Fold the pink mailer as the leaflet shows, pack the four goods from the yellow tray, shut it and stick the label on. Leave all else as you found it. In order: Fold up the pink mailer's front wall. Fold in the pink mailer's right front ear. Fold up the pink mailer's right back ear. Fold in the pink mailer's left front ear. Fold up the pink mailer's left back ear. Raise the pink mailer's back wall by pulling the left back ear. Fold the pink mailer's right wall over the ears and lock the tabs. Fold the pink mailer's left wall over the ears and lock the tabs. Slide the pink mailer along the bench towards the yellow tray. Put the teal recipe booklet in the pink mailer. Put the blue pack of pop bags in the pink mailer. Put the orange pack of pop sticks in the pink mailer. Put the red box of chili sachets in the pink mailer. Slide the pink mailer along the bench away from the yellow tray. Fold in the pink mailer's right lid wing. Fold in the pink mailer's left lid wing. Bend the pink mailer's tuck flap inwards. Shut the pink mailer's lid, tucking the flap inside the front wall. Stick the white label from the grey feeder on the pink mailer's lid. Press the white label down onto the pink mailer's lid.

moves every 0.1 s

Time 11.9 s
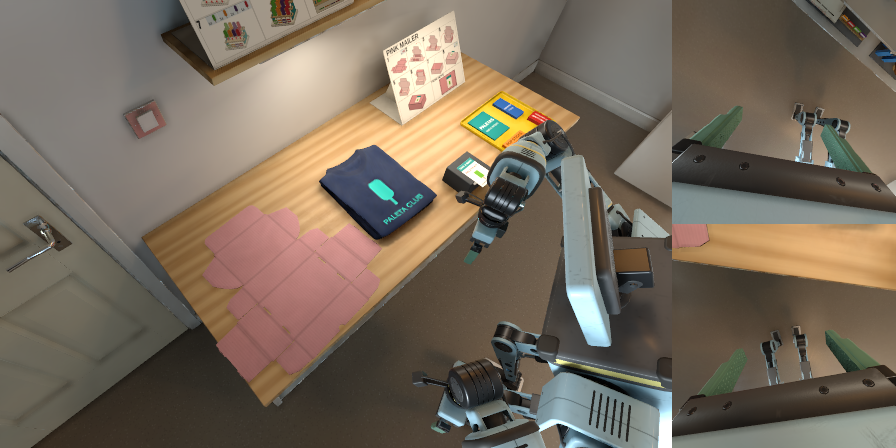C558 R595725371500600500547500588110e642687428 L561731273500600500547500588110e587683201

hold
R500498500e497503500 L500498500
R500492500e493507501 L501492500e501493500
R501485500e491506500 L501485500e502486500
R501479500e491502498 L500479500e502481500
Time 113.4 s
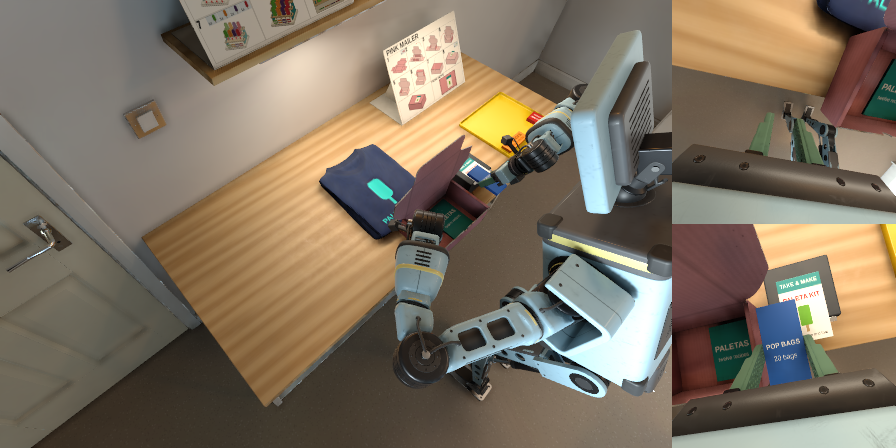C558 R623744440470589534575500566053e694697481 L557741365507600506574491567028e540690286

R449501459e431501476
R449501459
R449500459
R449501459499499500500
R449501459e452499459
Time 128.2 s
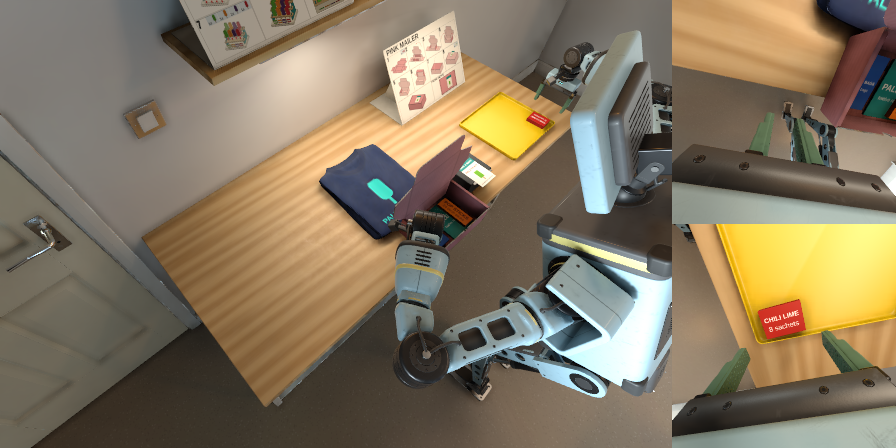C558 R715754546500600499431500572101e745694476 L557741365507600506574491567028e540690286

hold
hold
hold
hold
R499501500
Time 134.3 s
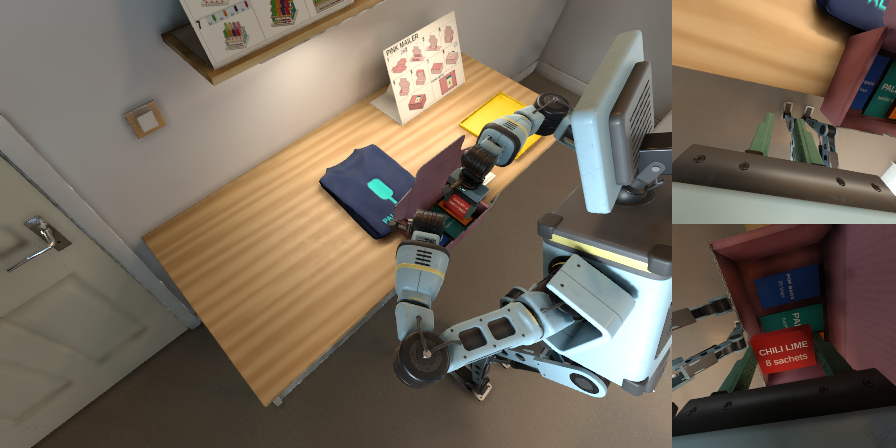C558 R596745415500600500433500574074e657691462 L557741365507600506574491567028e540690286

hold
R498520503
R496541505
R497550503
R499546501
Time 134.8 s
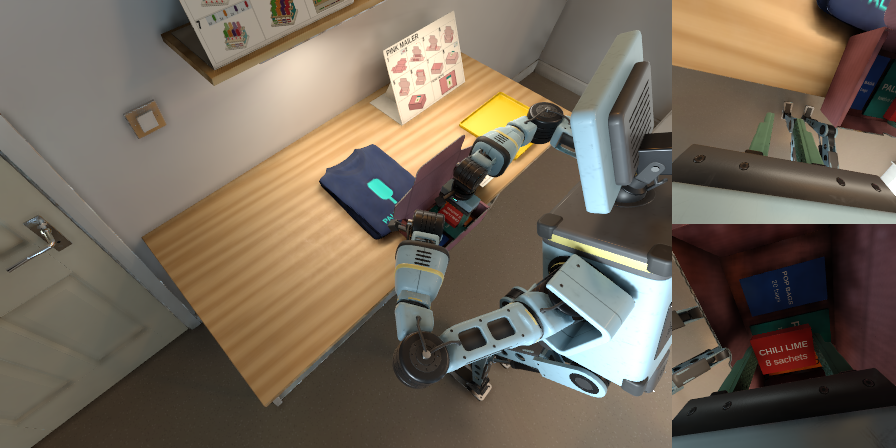C558 R595761416500600500433500574074e657699461 L557742365507600506574491567028e540690286

R500534500
R500520500500500500511
R500509500e499501499
hold
hold
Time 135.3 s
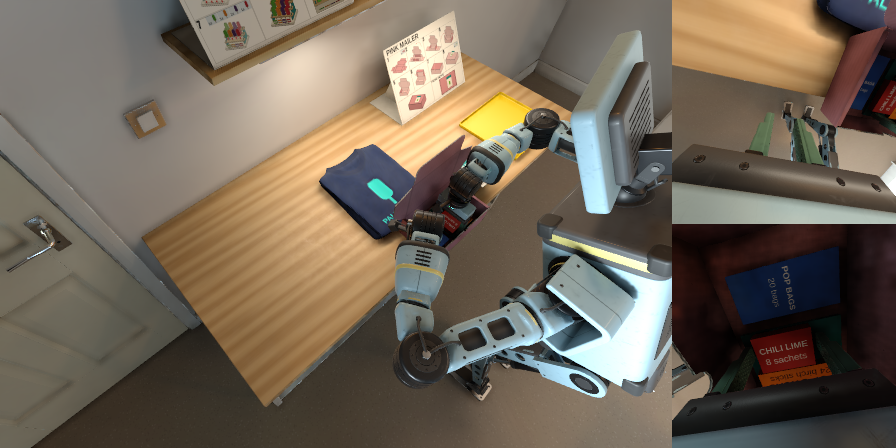C558 R595769416500600500433500574085e656704460 L557741365507600506574491567028e540690286

hold
hold
R502472502
R506445504
R512437509500503501500
R520446514498508501460e522471519 L502501503500500501500
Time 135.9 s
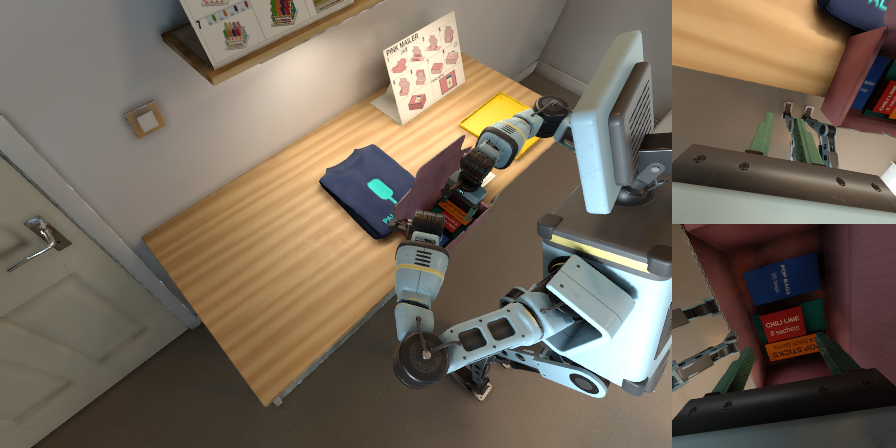C558 R597751418499600500434500575085e659695464 L557741365507600506574491567028e540690286

R528463523495520502460 L512503518503500505500
R533481529493532503460 L524506534505500510500
R537490533491538504500 L530507542506499512500
R538493534491539504500 L529509542507499512500e490500557
R536494535491539504500 L523518536506500510500e495504554
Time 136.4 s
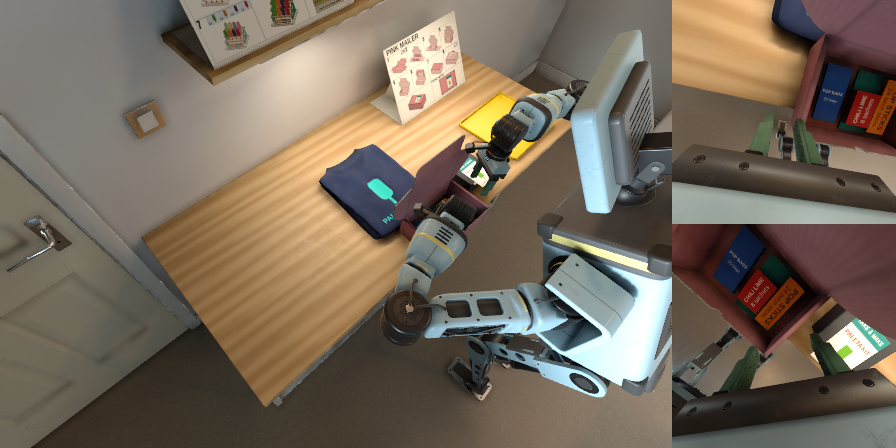C558 R617739434488599490492510599064e686692479 L570746383488598515574499567028e535690307

R533494537491539504460e565502515 L516528529504500507500e498512544
R529496541491539505460e564502509 L506540520e500520527
R524496544491539505460e560503504 L497544513501500501500e501522511
R522498545491539504472e554503499 L496530505
R519498542492536504500 L498510501501500500472
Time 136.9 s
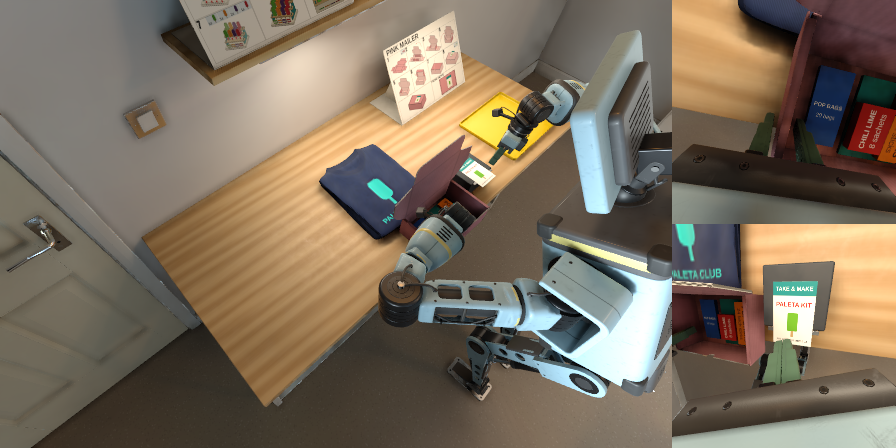C558 R630737455472595488553526581000e719694483 L572763391484597518574500567028e535699321

R512498527495523503500 L499501499
hold
R500500501
hold
hold
hold
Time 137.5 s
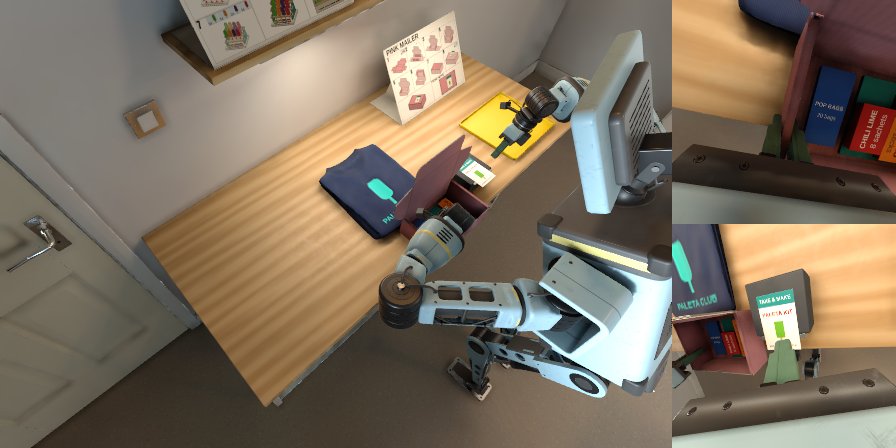C558 R634736462467594490567531567000e727694482 L572763391484597519574500567009e535699320

hold
hold
B500501500
B500504500
B500507500
R499500499 B500511500
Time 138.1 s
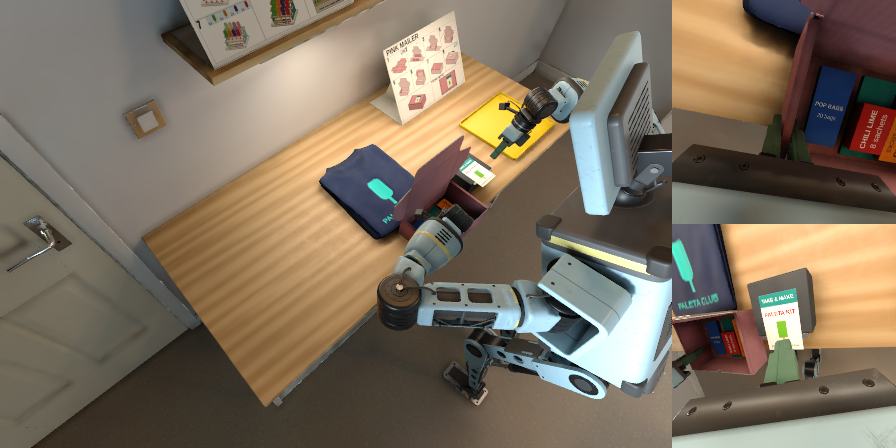C558 R632736460467594490567531568000e725694481 L570763390484597519574500567009e534699319

B500514500
B500516500
B500519499
B500522499
B500524500
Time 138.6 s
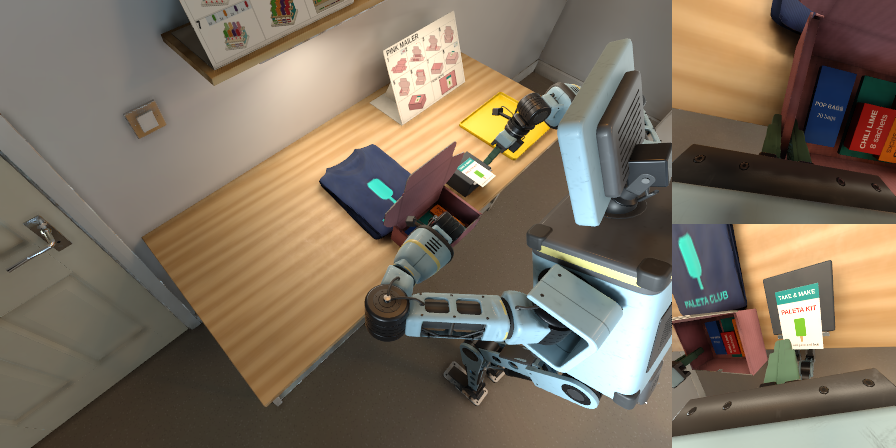C558 R626736455467594490567531567000e719694474 L564763384484597519574500567009e527699313

B500526500
B500529499
B500531499
B500532500
B500534500
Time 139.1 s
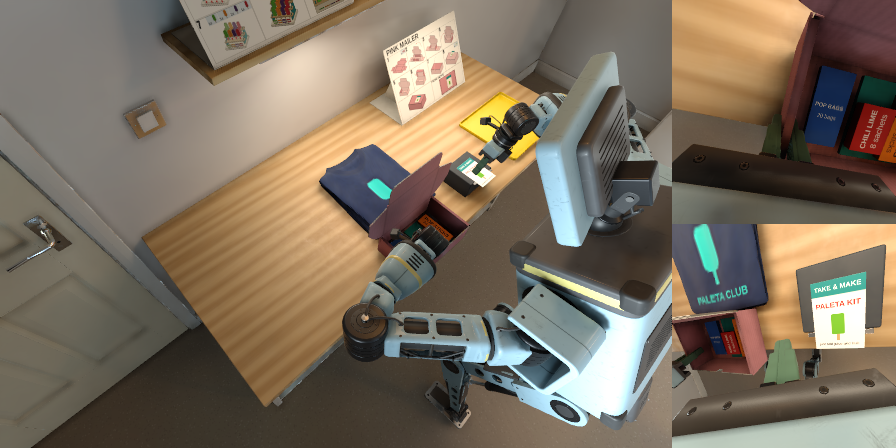C558 R613736443467594490567531567000e707694464 L551763372484597519574500567009e515699303

B500536499
B500537499
B500538499
B500539499
B500539499
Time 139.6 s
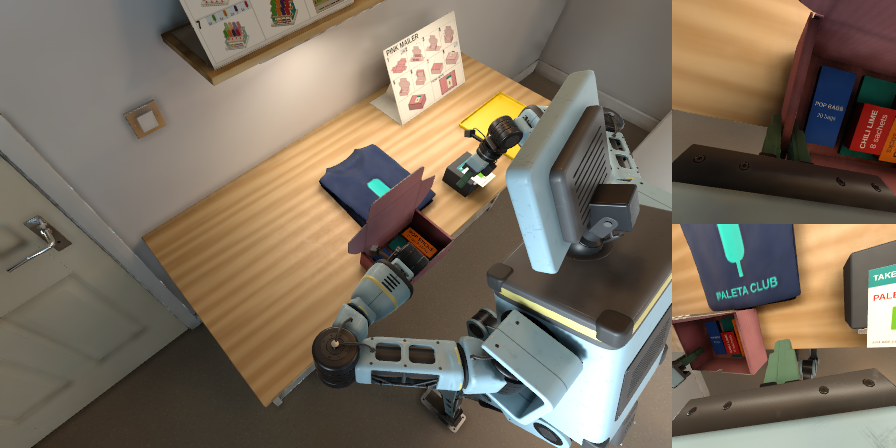C558 R598736429467594490568531567000e692694450 L535763359484597519575500567009e500699290

B500540499
B500540500
B500540500
B500539499
B500538499
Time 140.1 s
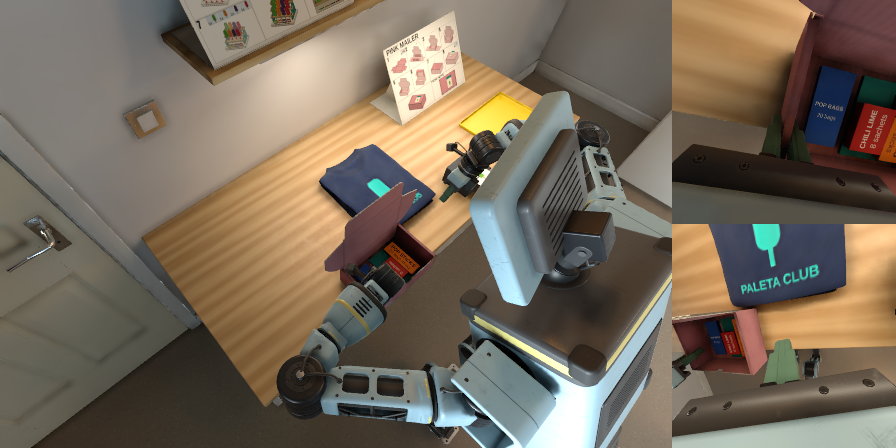C558 R583736417467594491568530567000e676694436 L521763347484597519575499566009e483699276

B500537499
B500537499
B500536499
B500534500
B500532500
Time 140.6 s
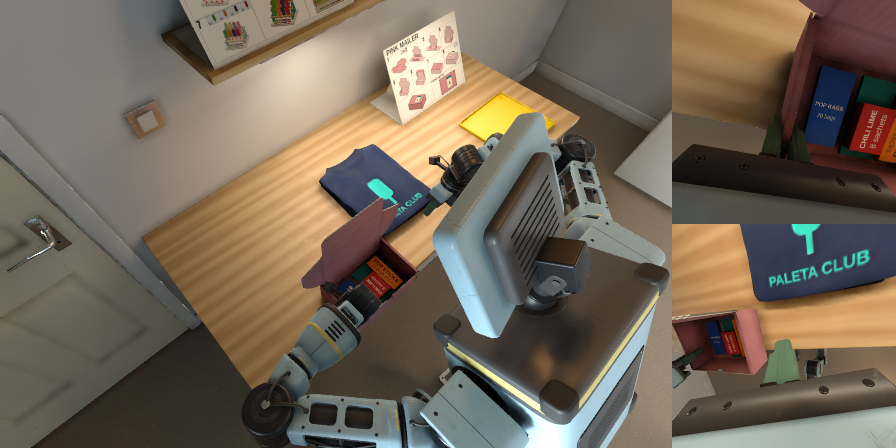C558 R567736402467594491568530567000e662694423 L505763333484597519575499566009e469699263

B500530499
B500528499
B500526500
B500523500
B500521499
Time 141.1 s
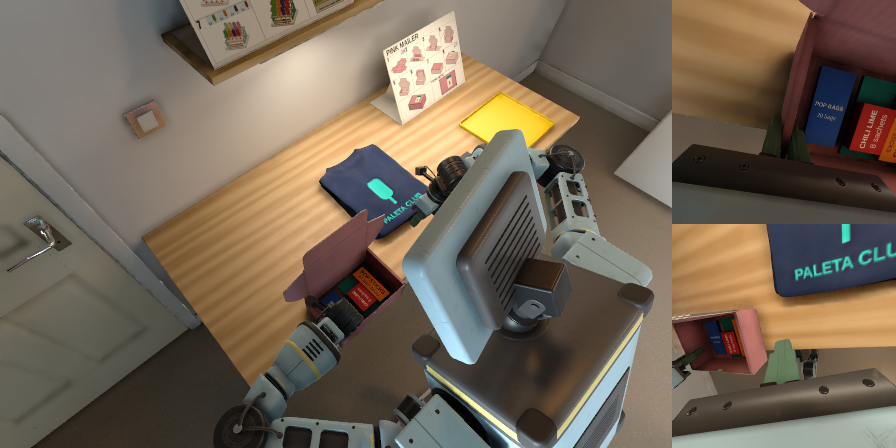C558 R557736393467594491568530567000e651694413 L494763324484597519575499566009e457699254

B500518499
B500515500
B500512500
B500510500
B500507500
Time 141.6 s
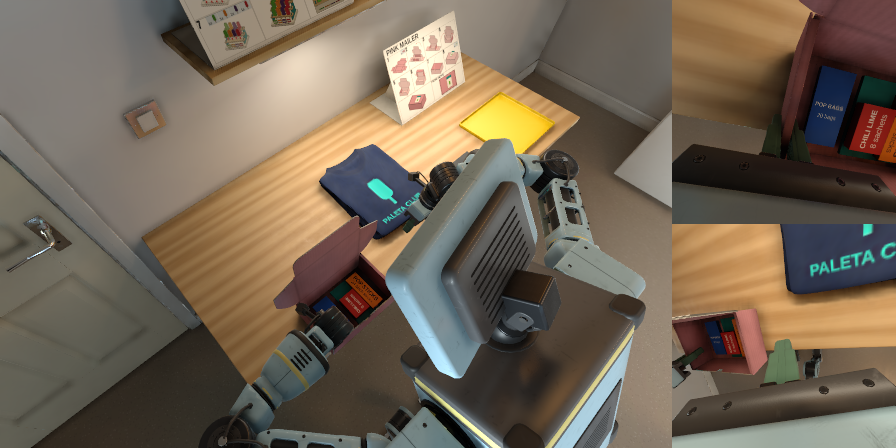C558 R552736389467594491568530567000e645694408 L489763319484597519575499566009e451699249

R500500500
hold
hold
hold
hold
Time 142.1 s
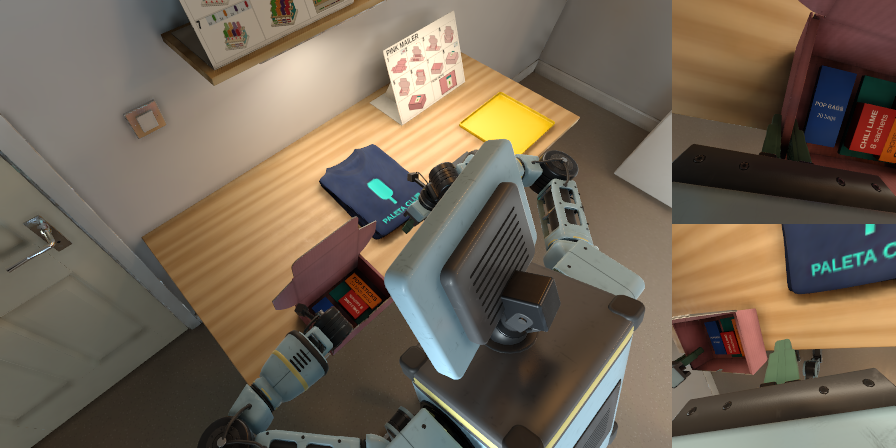C558 R551736389467594491568530567000e645694407 L489763319484597518575500566009e451699248

L499500511
L498500523
L497500528
R498500504499500501500 L497500528
R488500522495500503500 L497501527
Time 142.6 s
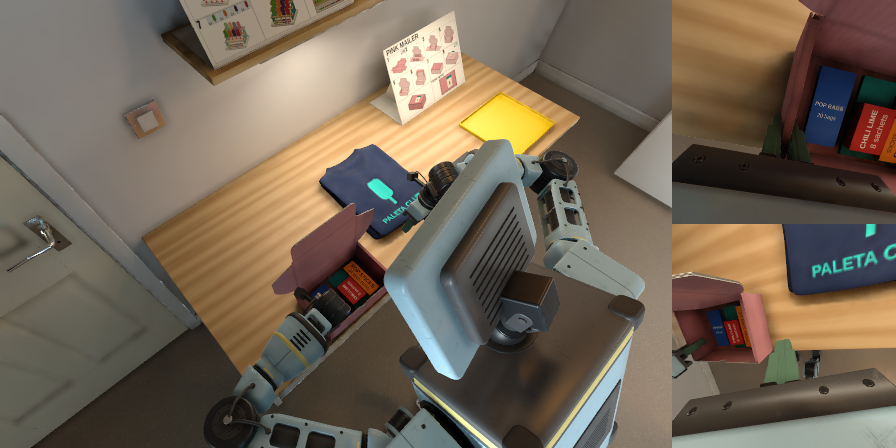C558 R551736389467594490568531566000e645694407 L487763330484597518575500566009e452699257

R476501542490499506500 L498501527
R469502550486499508500 L498501527
R468502548484499508500 L498501526e505497521
R468502539483499509500 L498501516
R468503529482500509500 L499501506
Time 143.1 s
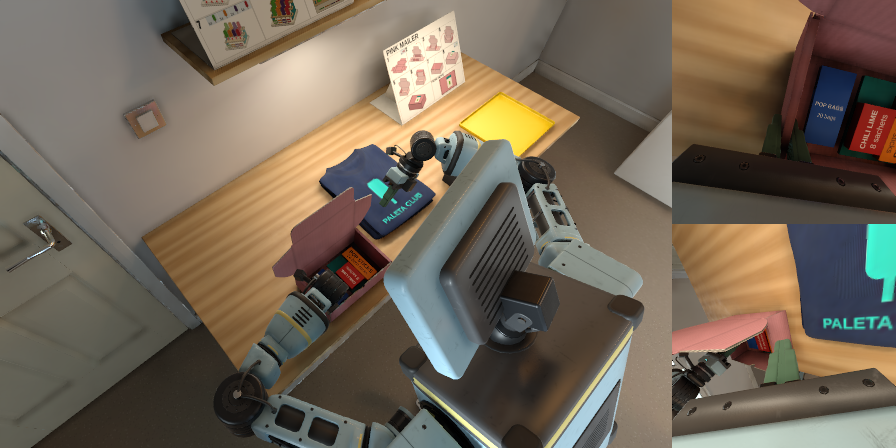C558 R535737414454581464560559554000e634701408 L486763342484597518575500566009e455699268

R468503521482500508500e461511498
R461505500485500505500e459508496
R457506479491500503500
R477506474502500505500
R503501481512501508500
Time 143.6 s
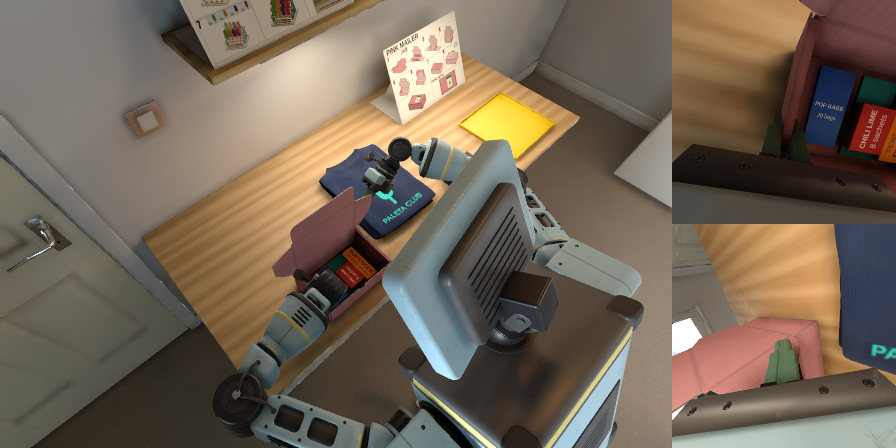C558 R519740410446570453553571546000e618706407 L486763343484597519575499566009e455699268

R517499486519501510500
R515500483523501510500
R509501479526503509500
R504500475528504508500e525485501
R498500474527505506500
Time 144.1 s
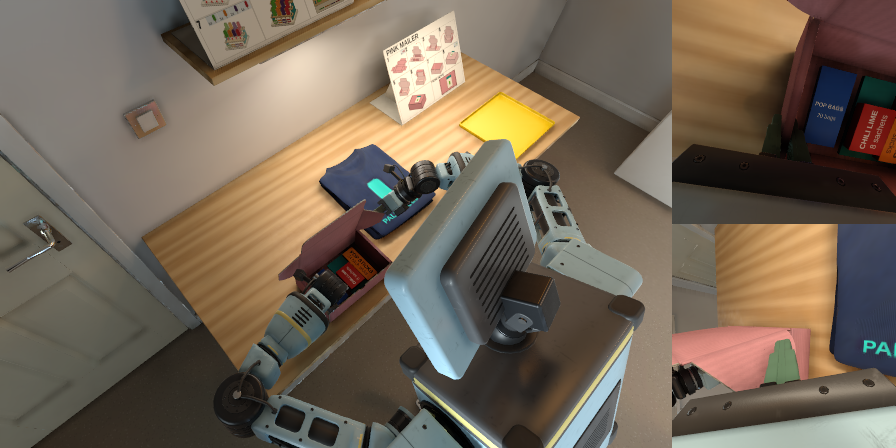C558 R525740400433574491546550573000e638703408 L486763342484597519576500565009e454699268

R492500475524507504500
R488501478523508503500
R486501482522510501500
R483501486520512499500
R479500488517513498500
